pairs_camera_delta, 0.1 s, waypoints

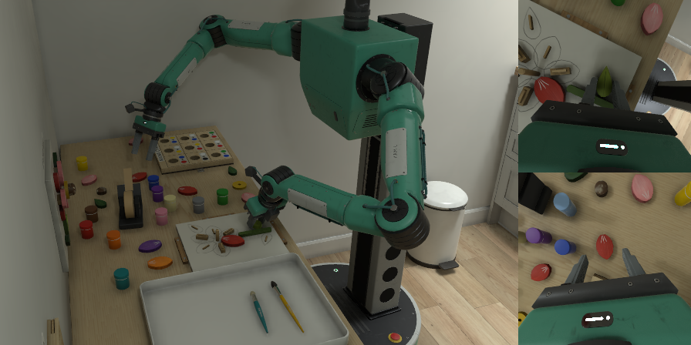R -398 -64 1922, -28 95 13, -77 -31 56, 66. L -9 142 1644, -29 57 77, 83 -26 50, 29. Base. Camera 936, 1 -88 -47

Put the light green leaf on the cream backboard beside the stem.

R: position x=+0 y=+0 z=+0 rotation rx=-0.1 ry=+0.0 rz=+0.0 | L: position x=+0 y=+4 z=+2 rotation rx=-0.5 ry=+0.2 rz=-0.4 grip=-10 | base forward=+0 left=+0 turn_left=+0.0
